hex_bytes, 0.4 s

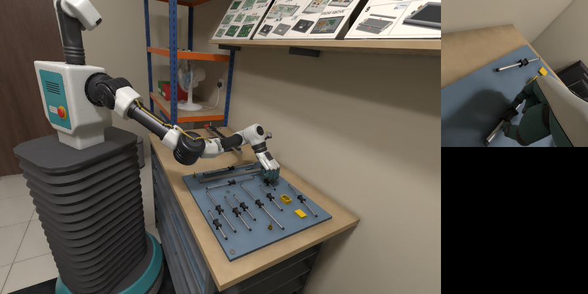R 260 507 776, 0 100 0, 70 0 -71, 16, tips 15 25 124, 15 67 126, 7 43 73, -10 40 65, -21 39 58. Base. Camera 542, 4 42 91, 100 -9 0

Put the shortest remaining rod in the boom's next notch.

7FF8057BC7FE7FF7F2FE78008157FF8067ED7F98018017D18018007D18088067DE800800800
